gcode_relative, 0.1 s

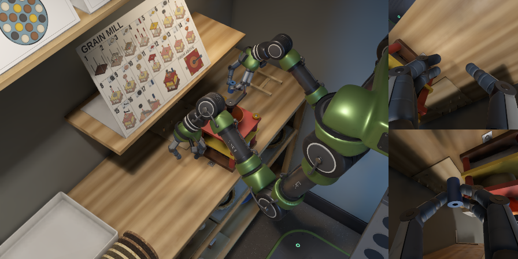R 587 -158 175, 25 52 -81, -91 40 -2, 15, tips 0 -16 145, 12 18 147, -12 15 146. L 538 187 142, 0 0 -100, 68 73 0, 41, tips 0 30 146, 12 -28 146, -12 -28 147. Base. Camera -57 991 1427, 38 -53 -76, -81 -59 1

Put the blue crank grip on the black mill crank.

T1 G91 G1 X-12.5 Y0.4 Z20.8 A-0.7 B0.1 C0.9 S0.3
T2 G91 G1 X0.0 Y0.0 Z0.0 A0.0 B0.0 C0.0 S40.5
